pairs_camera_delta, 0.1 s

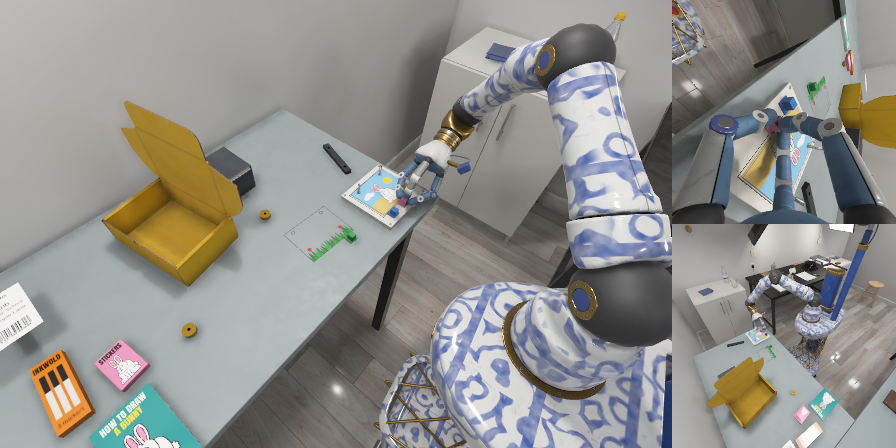R 171 -67 833, -58 81 4, -80 -56 -21, 9, tips 0 -18 145, 2 1 139, -16 8 146. Base. Camera 651, 2 -62 -78

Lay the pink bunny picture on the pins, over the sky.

position x=+0 y=-2 z=-3 grip=+1 thumb thumb_x=+0 thumb_y=-2 thumb_z=+0 index index_x=+2 index_y=+1 index_z=+0 middle middle_x=-1 middle_y=+0 middle_z=-1 | base forward=+0 left=+0 turn_left=+0.0
